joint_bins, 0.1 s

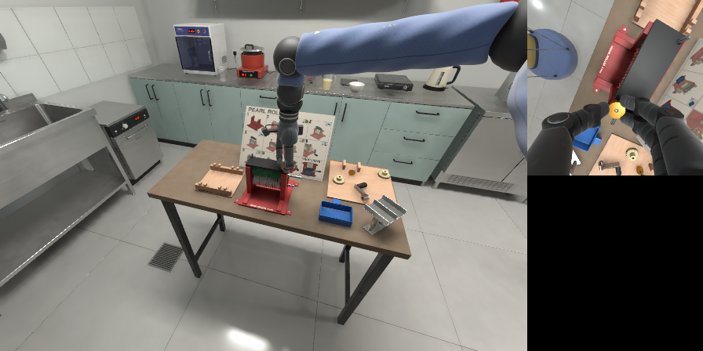R joints 113 24 -108 100 -78 18 157, 767 -56 193, 0 0 -100, 99 14 0, 15, tips 0 -20 175, 15 17 176, -15 19 178. Torso joints 682. Base. Head 2 39. Camera 143 -1 648, 77 3 -63, 4 -100 0

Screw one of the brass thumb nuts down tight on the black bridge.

129 128 126 128 130 128 129 1 128 121 132 128 133 130 128 134 131 130 128 128 128 128 128
